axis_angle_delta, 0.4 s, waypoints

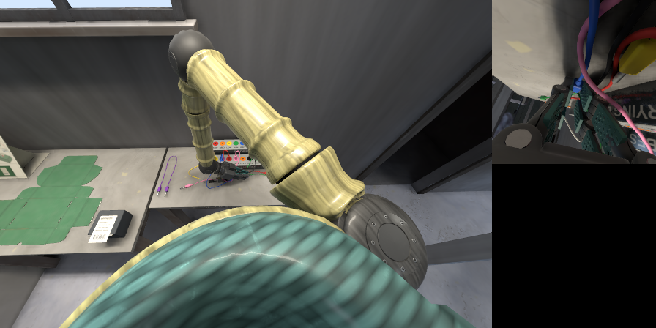R 548 -280 31, -26 -74 -62, 94 -33 0, 13. Base. Head -30 54. Camera 113 -37 835, 50 -29 -81, -51 -86 0

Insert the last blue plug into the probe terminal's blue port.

position: -1.8 -1.0 1.0; rotation: 0.47 -0.84 -0.27 0.1; gripper: 0.0
base: 0.0 0.0 -0.1
head: 0.2 -0.1
